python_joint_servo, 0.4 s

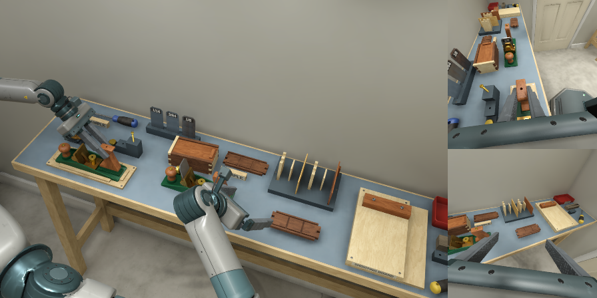R joints 57 67 -27 138 -123 104 61, 565 -414 237, 73 -15 -67, -21 -98 0, 128. L joints 83 59 -82 122 -81 51 -14, 548 132 108, 17 -66 -73, -96 -28 3, 24. Torso joints 672. Base. Camera -80 -747 1200, 58 38 -72, 59 -81 4
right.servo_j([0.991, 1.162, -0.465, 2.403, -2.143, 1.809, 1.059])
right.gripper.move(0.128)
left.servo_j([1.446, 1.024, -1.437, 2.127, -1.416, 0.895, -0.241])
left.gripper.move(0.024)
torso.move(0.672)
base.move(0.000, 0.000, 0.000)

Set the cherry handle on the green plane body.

left.servo_j([1.411, 1.030, -1.430, 2.096, -1.361, 0.874, -0.296])
left.gripper.move(0.000)
